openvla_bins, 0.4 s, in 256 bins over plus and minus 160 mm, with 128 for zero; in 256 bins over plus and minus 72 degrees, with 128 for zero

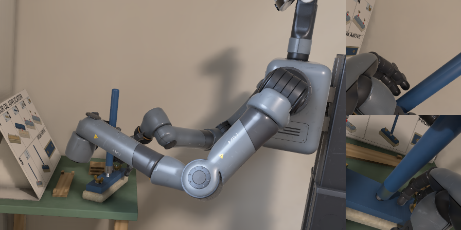R -178 186 1368, -15 97 19, -86 -22 46, 22, tips 17 20 123, 26 73 125, 6 44 75, -13 40 67. L -201 42 1311, 65 -5 76, 75 21 -63, 38, tips 17 -19 123, 26 -73 125, 6 -75 124, -15 -74 121. Base. Camera 527, 11 -98 -19

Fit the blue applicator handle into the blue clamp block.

128 128 128 128 128 128 55 128 128 128 128 128 128 128 128 128 128 128 128 129 122 127 128 128 128 111 128 126 128 128 128 128 128 129 128 128 128 128 128 128 128
